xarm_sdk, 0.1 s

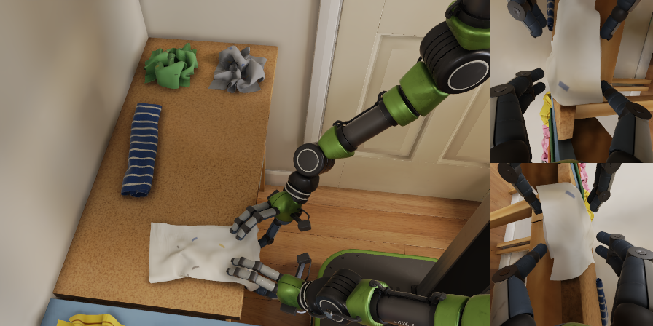R 436 8 749, 67 72 -17, 25 0 97, 74, tips 0 -46 145, 12 45 147, -12 45 147. L 431 90 745, 94 -26 -23, -24 0 -97, 79, tips 0 49 146, 12 -48 147, -12 -48 147. Base. Camera 348 450 1697, 10 -56 -82, -99 -14 -3
right.set_servo_cartesian([435.8, 8.3, 748.9, 100.1, -10.5, 135.1])
right.set_gripper_position(497)
right.move_thumb(0.0, -46.0, 145.2)
right.move_index(11.5, 44.9, 146.5)
right.move_middle(-11.5, 44.8, 146.7)
left.set_servo_cartesian([430.5, 89.6, 744.9, -103.4, -3.7, -104.8])
left.set_gripper_position(536)
left.move_thumb(0.0, 48.8, 145.7)
left.move_index(11.5, -47.9, 146.6)
left.move_middle(-11.5, -47.6, 146.9)
base.move(0.0, 0.0, 0.0)

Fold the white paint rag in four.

right.set_servo_cartesian([435.6, 8.4, 748.5, 100.1, -10.5, 135.1])
right.set_gripper_position(449)
right.move_thumb(0.0, -40.0, 145.2)
right.move_index(11.5, 38.9, 146.5)
right.move_middle(-11.5, 38.8, 146.8)
left.set_servo_cartesian([431.2, 89.7, 745.4, -103.4, -3.7, -104.8])
left.set_gripper_position(495)
left.move_thumb(0.0, 43.8, 145.7)
left.move_index(11.5, -41.9, 146.6)
left.move_middle(-11.5, -42.6, 146.9)
base.move(-0.1, 0.0, 0.0)
